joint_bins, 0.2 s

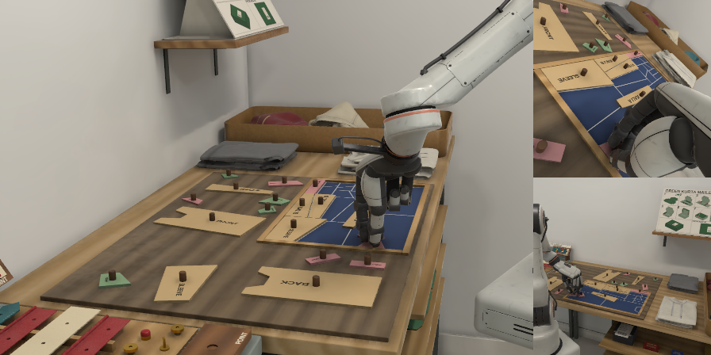R joints -58 -7 131 -65 83 98, 367 225 36, 3 -1 -100, 72 -70 3, 1, tips 21 56 176, 34 77 178, 9 79 178, -14 58 89, -31 56 81. Torso joints 347. Base. Camera -323 1276 503, 65 -71 -27, -75 -66 -3

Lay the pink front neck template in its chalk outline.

128 128 128 128 129 128 5 128 126 128 128 130 128 128 130 128 128 128 128 128 128 128 128 128 128 128
